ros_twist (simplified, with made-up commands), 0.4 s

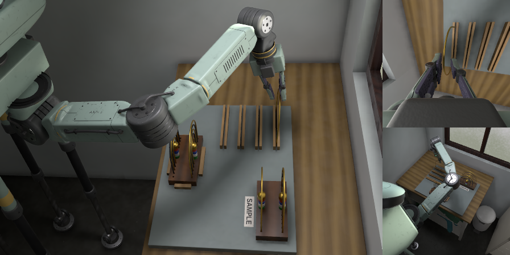R 748 378 169, 22 9 -97, -91 -33 -24, 20. Base. Camera 1046 -574 1126, -36 57 -74, 90 43 -10

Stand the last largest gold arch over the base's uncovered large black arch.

twist: {linear: {x: 0.000, y: 0.000, z: 0.000}, angular: {x: -0.01, y: -0.01, z: -0.01}}
gripper: {position: 0.000}
cmd_vel: {linear: {x: 0.000, y: 0.000}, angular: {z: 0.000}}
